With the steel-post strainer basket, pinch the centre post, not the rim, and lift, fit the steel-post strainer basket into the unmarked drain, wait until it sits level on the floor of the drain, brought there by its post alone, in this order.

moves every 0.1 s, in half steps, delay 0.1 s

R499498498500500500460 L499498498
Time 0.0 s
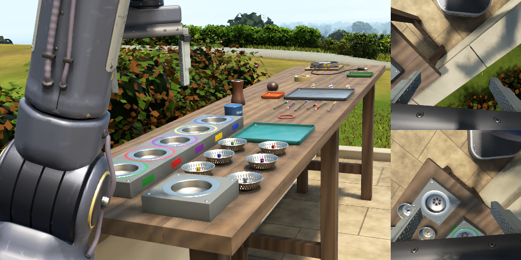C513 R482533461500600500406500467110e484469383 L389527470500600500406500466110e358475398

R507506507500500500460
R520518521500500500460
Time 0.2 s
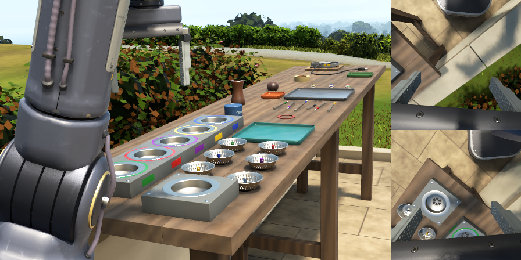C513 R483533462500600500406500467110e484469384 L389527470500600500406500466110e358475398

R538532538
R551544553502500499460
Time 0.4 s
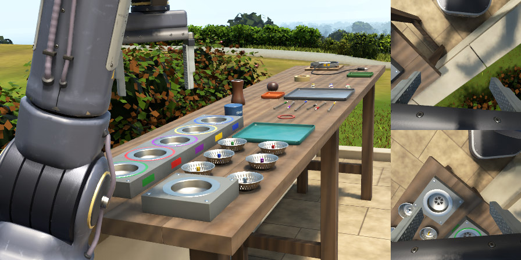C513 R487537466500600499406500467092e484469389 L389527470500600500406500466110e358475398

R558552560502500499460
R559552562502500499460
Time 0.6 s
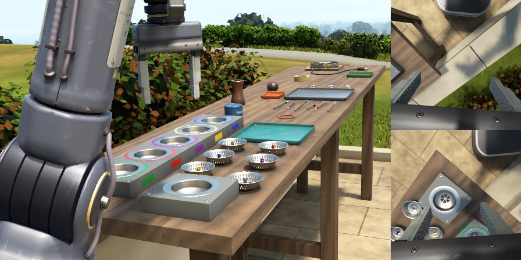C513 R493543473500600500406500467063e485469397 L389527470500600500406500466110e358475398

R561554564502500499460
R559554565502500499473
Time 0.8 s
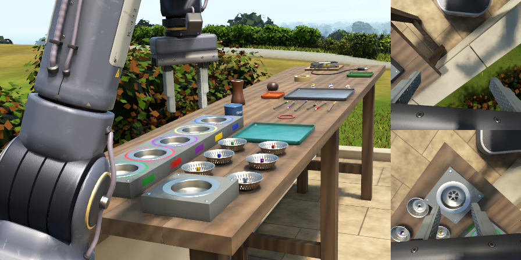C513 R500549481500600500406500467034e486471406 L389527470500600500406500466110e358475398

R559554565
R559556562
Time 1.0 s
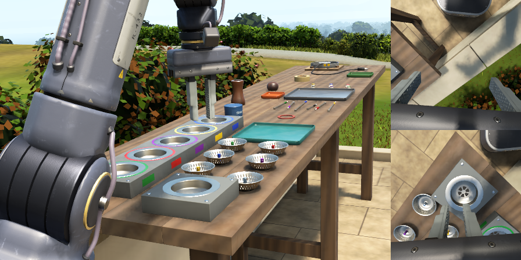C513 R507555488500600499406500467022e488474415 L389527470500600500406500466110e358475398

R556560560
R555564558
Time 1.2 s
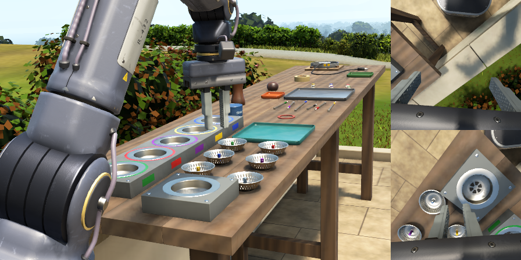C513 R513562495500600500406500467022e490478424 L389527470500600500406500466110e358475398

R550570554
R543574546
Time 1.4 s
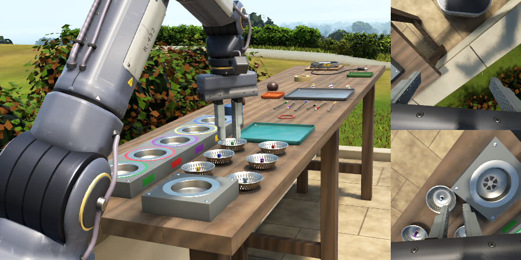C513 R518568500500600499406500467022e491481429 L389527470500600500406500466110e358475398

R529568532
R518554517
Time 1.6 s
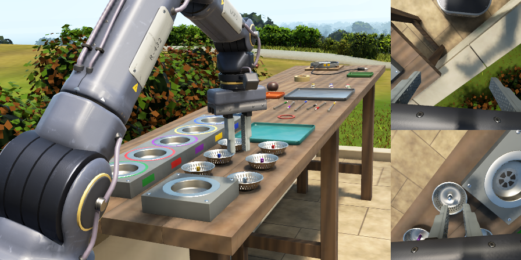C513 R522578505500600499406500467022e495489438 L389527470500600500406500466110e358474398

R506530506
R500510500
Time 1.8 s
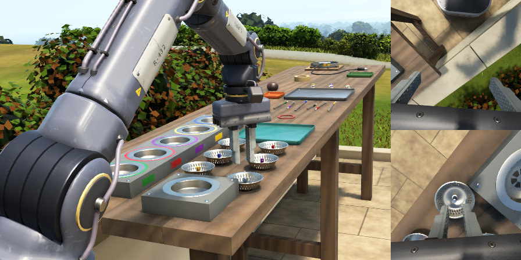C513 R523581506500600500406500467022e495490440 L389527470500600500406500466110e358474398

hold
hold
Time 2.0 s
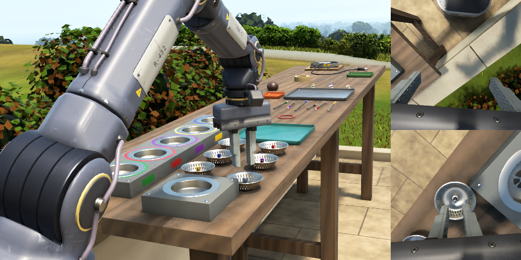C513 R523582506500600500406500467022e495491440 L389527470500600500406500466110e358474398

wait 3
R497496495
hold
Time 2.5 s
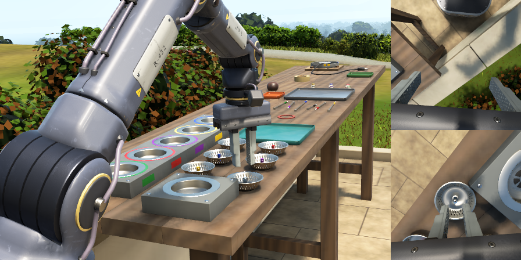C513 R523582506500600500406500467022e495490440 L389527470500600500406500466110e358475398

R498496497
hold
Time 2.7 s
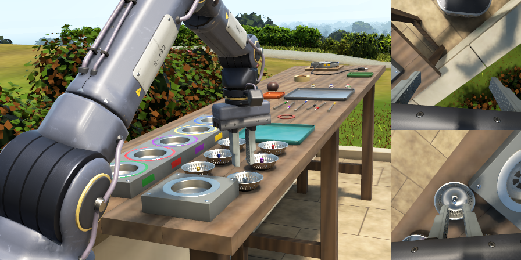C513 R523582506500600500406500467022e495490440 L389527470500600500406500466110e358475398

hold
R502514499
R502530499
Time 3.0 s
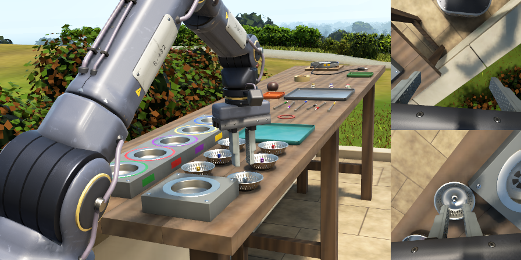C513 R523582506500600500406500467022e495491440 L389527470500600500406500466110e358475398

R501538497
R501536497
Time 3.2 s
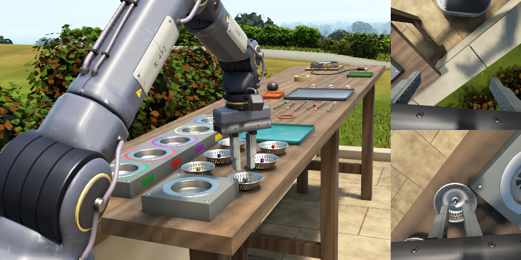C513 R523585506500600500406500467022e496491441 L389527470500600500406500466110e358475398

R501528497
R499520498
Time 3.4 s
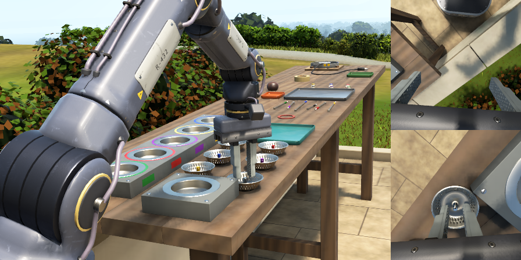C513 R524591506500600500406500467022e497494443 L389527470500600500406500466110e358475398

R499510498
R499502498
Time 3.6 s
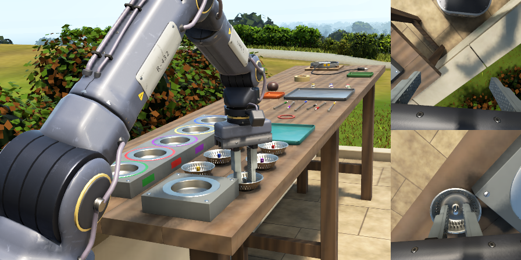C513 R524593506500600500406500467022e497494444 L389527470500600500406500466110e358474398

hold
R498498497500500500478
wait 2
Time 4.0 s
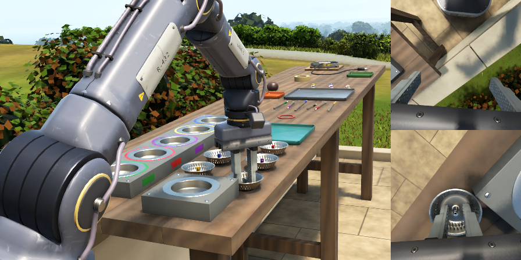C513 R524593506500600500406500467022e497494444 L389527470500600500406500466110e358474398

hold
hold
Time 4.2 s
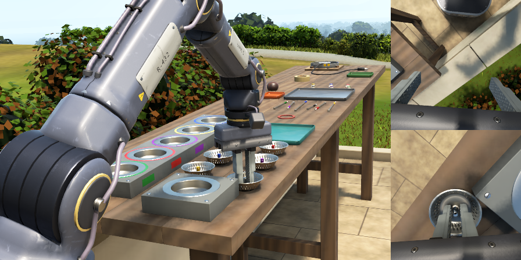C513 R524593506500600500406500467007e497494444 L389527470500600500406500466110e358474398

hold
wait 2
R499476498
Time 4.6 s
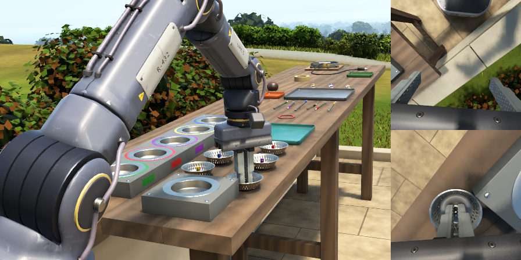C513 R524593506500600500406500467007e497494444 L389527470500600500406500466110e358475398

R499452498
R494428494
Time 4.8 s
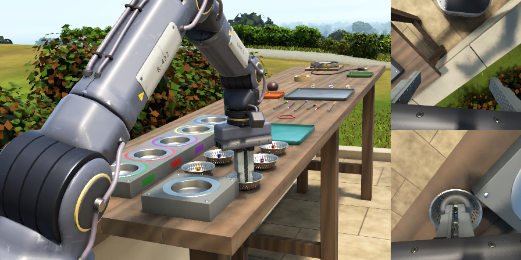C513 R524591506500600500406500467007e497494443 L389527470500600500406500466110e358475398

R483418487
R460430473
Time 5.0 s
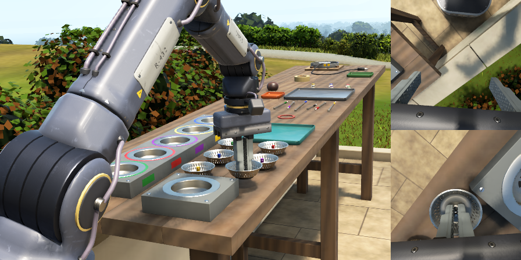C513 R523581505500600500406500467007e494488438 L389527470500600500406500466110e358474398

R437454459
R422476450
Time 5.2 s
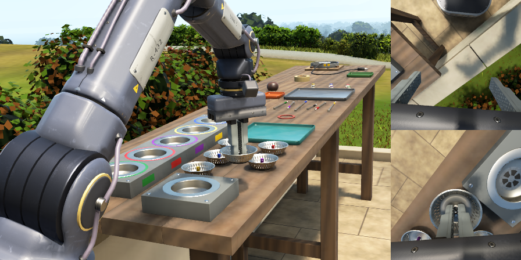C513 R519576503500600500406500467007e493486436 L389527470500600500406500466110e358474398

R418492447
R422510450
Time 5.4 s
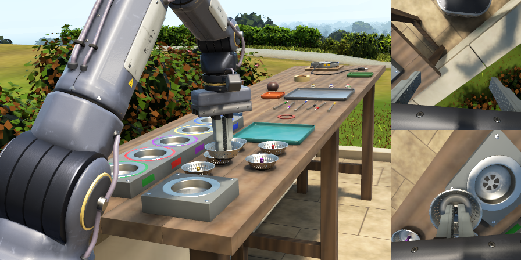C513 R509573497501600500406501467007e489479427 L389527470500600500406500466110e358475398

R429522454
R452530468
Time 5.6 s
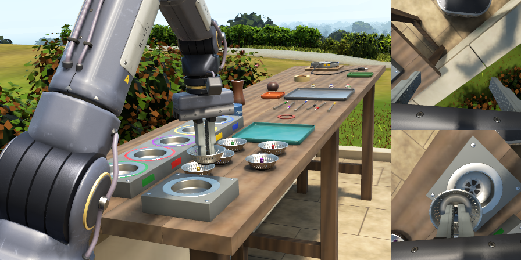C513 R500575491501600500406501467007e488477424 L389527470500600500406500466110e358475398

R475532482
R491520494
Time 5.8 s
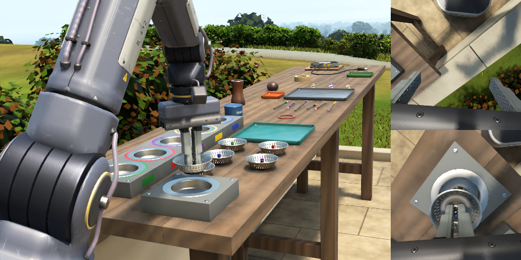C513 R496579489501600500406501467007e488477424 L389527470500600500406500466110e358475398

R498504497
hold
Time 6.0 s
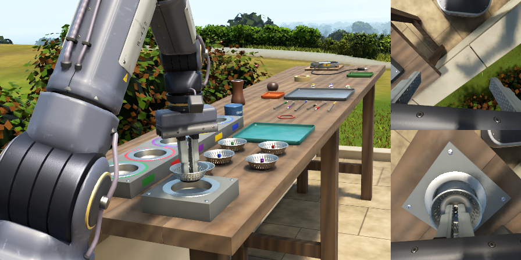C513 R496580488500600500406500467007e488477424 L389527470500600500406500466110e358475398

hold
R501516497
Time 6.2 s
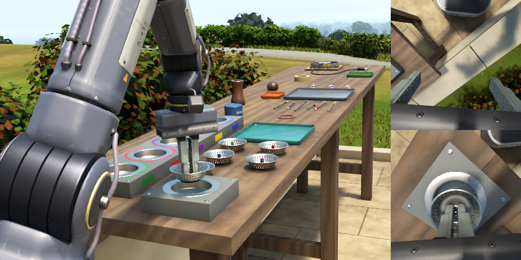C513 R496580488500600500406500467007e488477424 L389527470500600500406500466110e358475398

R501534497
R501536497
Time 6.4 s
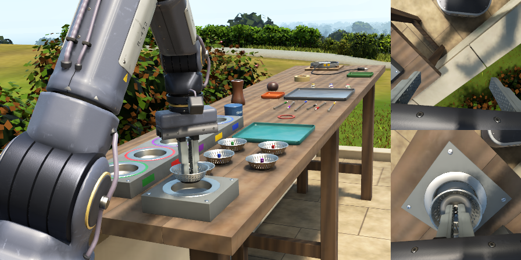C513 R496583488500600500406500467007e488478426 L389527470500600500406500466110e358475398

R499528498
R499522498
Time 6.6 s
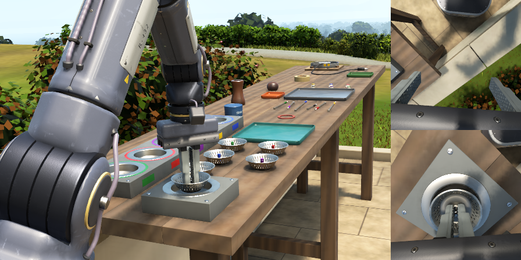C513 R496586488500600500406500467007e488478427 L389527470500600500406500466110e358475398

R499516498
R499508498
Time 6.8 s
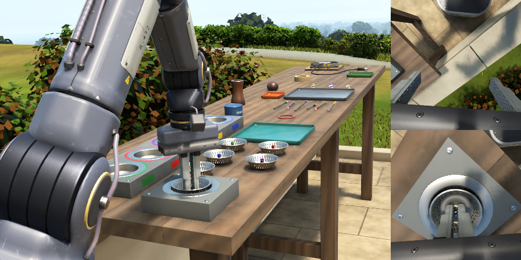C513 R496590488500600500406500467007e488480429 L389527470500600500406500466110e358475398

hold
hold
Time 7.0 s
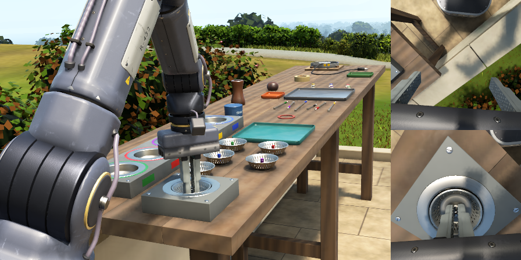C513 R496590488500600500406500467007e488480430 L389527470500600500406500466110e358475398

R499500498500500500516
hold
hold
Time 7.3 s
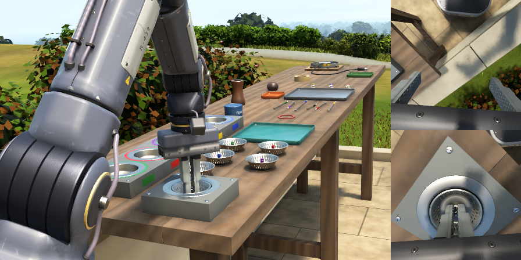C513 R496590488500600500406500467007e488480430 L389527470500600500406500466110e358475398

hold
hold
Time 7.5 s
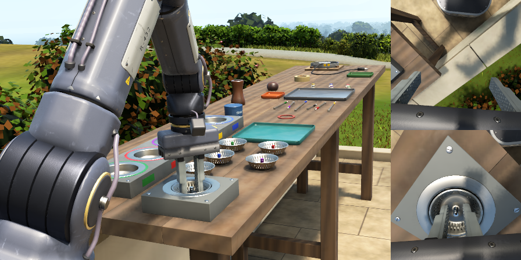C513 R496591488500600500406500467023e488480430 L389527470500600500406500466110e358475398

hold
R498488497
R498472497
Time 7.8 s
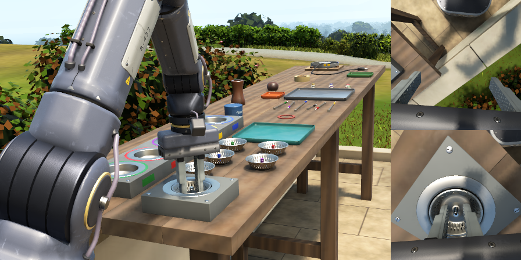C513 R496590488500600500406500467023e488480429 L389527470500600500406500466110e358475398

R499450498
R499432498
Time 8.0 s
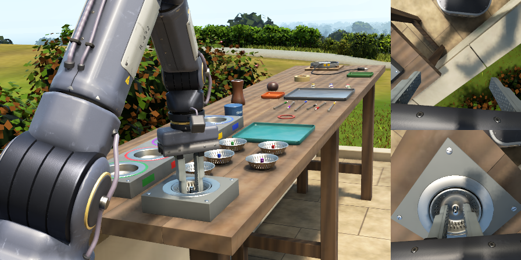C513 R496586488500600500406500467023e488478426 L389527470500600500406500466110e358475398

R499424498
R499422498
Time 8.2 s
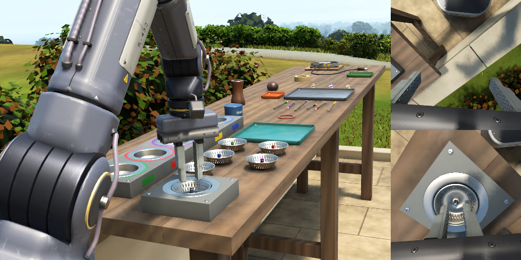C513 R496581488500600500406500467023e488477424 L389527470500600500406500466110e358475398

R498434497
R499454498
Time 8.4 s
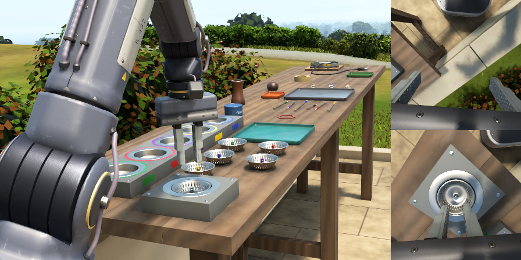C513 R496572488500600500406500467023e487475420 L389527470500600500406500466110e358475398

R499472498
R499486498
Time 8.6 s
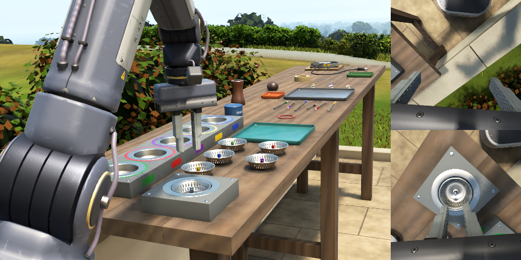C513 R496567488500600500406500467023e487474418 L389527470500600500406500466110e358475398

hold
hold
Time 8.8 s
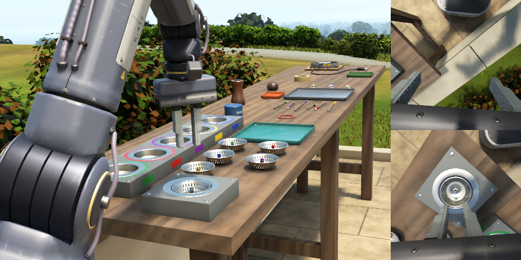C513 R496565488500600500406500467023e487474417 L389527470500600500406500466110e358475398

hold
hold
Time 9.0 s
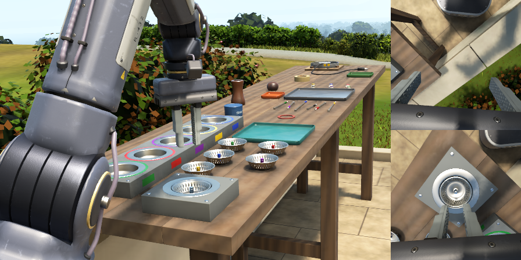C513 R496565488500600500406500467023e487474417 L389527470500600500406500466110e358475398

hold
hold
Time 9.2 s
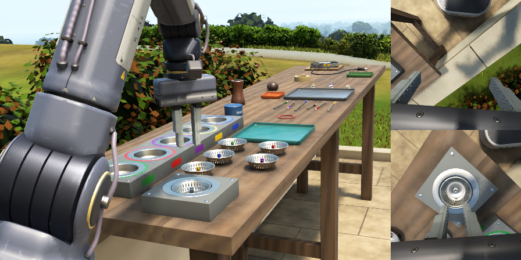C513 R496565488500600500406500467023e487474417 L389527470500600500406500466110e358475398

hold
hold
